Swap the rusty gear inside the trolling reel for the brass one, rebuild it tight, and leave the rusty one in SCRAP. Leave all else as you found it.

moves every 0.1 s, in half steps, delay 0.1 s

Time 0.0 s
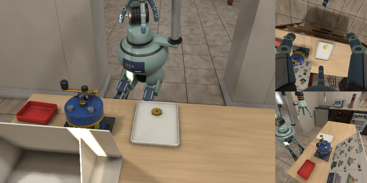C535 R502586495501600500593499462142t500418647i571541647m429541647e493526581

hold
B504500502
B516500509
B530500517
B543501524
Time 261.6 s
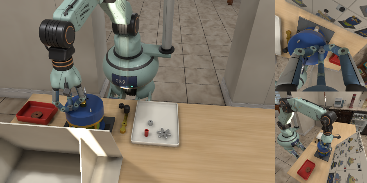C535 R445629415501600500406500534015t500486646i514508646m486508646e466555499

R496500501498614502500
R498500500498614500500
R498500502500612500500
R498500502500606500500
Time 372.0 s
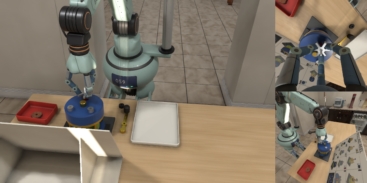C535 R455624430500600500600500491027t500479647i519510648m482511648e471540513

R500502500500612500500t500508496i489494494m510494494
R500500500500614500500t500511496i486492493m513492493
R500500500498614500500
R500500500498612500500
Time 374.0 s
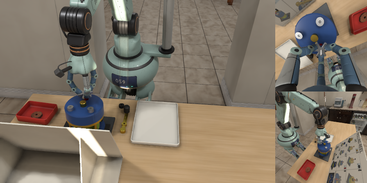C535 R455624430500600500470500595023t500480646i517510647m483510647e471540513

hold
hold
hold
R500490500500500500500t500504498i493496497m506496497
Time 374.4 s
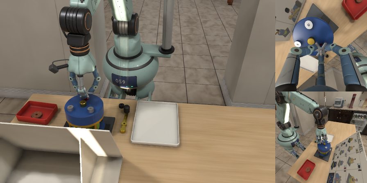C535 R455624430500600500498500600023t500480646i517510647m483510647e471540513

R500480500500496500500t500499500i500499500m501500500
R500480500500476500500t500498500i502501500m498501500
R500488500500452500500t500495500i505502500m496502500
R500498498502422500500i506504500m494503500
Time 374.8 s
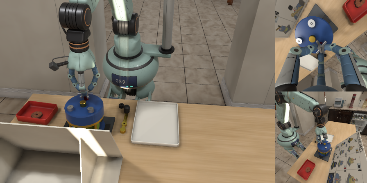C535 R455621430500600500486500599025t500479646i518510647m483510646e471540513

R500500500502398500500t500497500i504503500
R500500500500388500500t500498501
R500500500500384500500
R500500500502384500500
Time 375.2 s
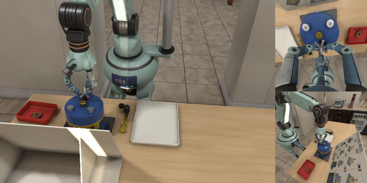C535 R455621430500600500421500561035t500475646i523513647m478513646e471540513

R500500500502384500500
R500500500502382500500
R500500500502384500500
R500500500502386500500
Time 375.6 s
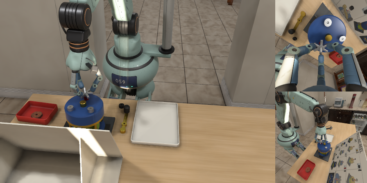C535 R455621430500600500402500478035t500474647i523513647m478513646e471540513

R500500500500386500500
R500500500500384500500
R500500500502386500500
R500500500502386500500
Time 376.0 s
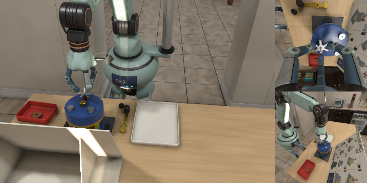C535 R455621430499600500454500411035t500474647i523513647m478513646e471540513

R500500500502386500500
R500500500502386500500
R500502500502384500500
R500500500502384500500
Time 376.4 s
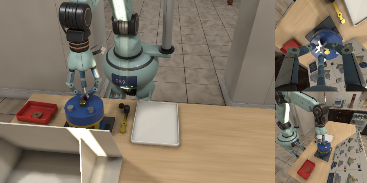C535 R455621430500600500539500408035t500474647i523513647m478513646e471540513

R500500500502384500500
R500500500500384500500
R500500500500386500500
R500500500502386500500
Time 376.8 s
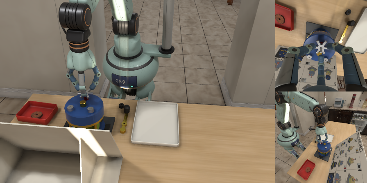C535 R455621430500600500596500471035t500474647i523513647m478513646e471540513

R500500500502388500500
R500502500500408500500
R500504500500436500500
R500512500500466500500
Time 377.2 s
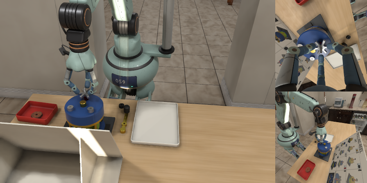C535 R455622430500600500590500543035t500474647i523513647m478513646e471540513

R500518500
R500514500
hold
hold
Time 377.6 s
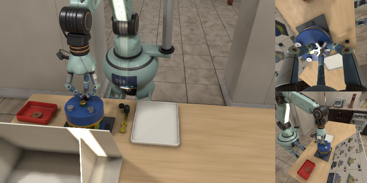C535 R455624430500600500586500552035t500474647i523513647m478513646e471540513

hold
R500500500500518500500t500506500i495497500m504498500
R500500500500538500500
R500500500500560500500t500506500
R500500500500580500500t500501499i494497499m504497500
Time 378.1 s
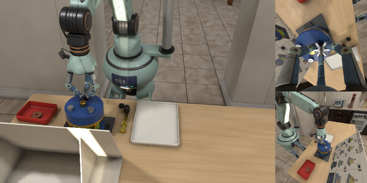C535 R455624430500600500592500539030t500478647i521511647m480512647e471540513

R500500500500592500500i496499499m504497500
R500500500498598500500i498500499m505497500
R500500500498600500500t500505499i494497498m504497498
R500500500500602500500t500511496i487493494m511494494
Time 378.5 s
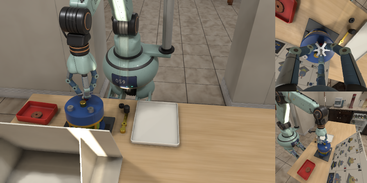C535 R455624430500600500597500475028t500477647i519510647m482511648e471540513

R500500500500602500500t500516493i480489489m518490489
R500500500500604500500t500516492i480489488m519489488
R500498500498602500500i480489489m518489489
R500498500498600500500
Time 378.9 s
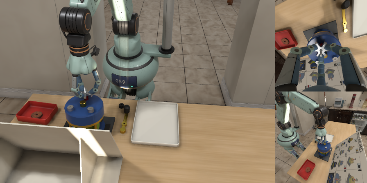C535 R455625430500600500551500414023t500480646i517509646m484510646e471541512

R502498500498600500500t500515494
R500498500500602500500
R500498500500602500500
R500498500498600500500
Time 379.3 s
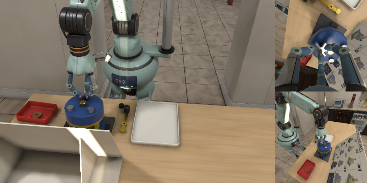C535 R455625430500600500477500403022t500481646i517509646m484510646e471541512

R502498500498594500500
R502498500498586500500
R500498500498574500500
R500498500500562500500
